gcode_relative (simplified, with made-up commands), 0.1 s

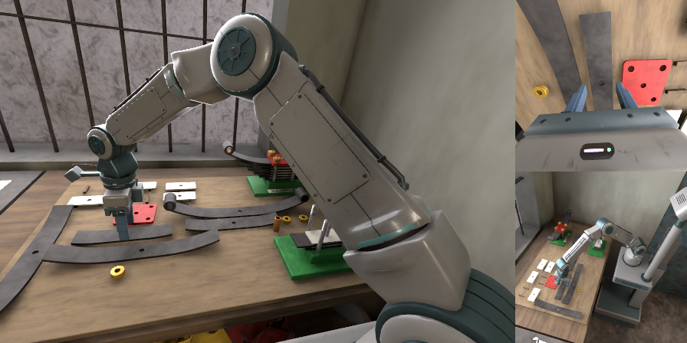R 506 404 42, 0 0 -100, 100 2 0, 55. Base. Camera -32 256 462, 86 -27 -44, -25 -96 11

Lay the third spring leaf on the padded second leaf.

G91 G1 X0.3 Y0.6 Z-0.6
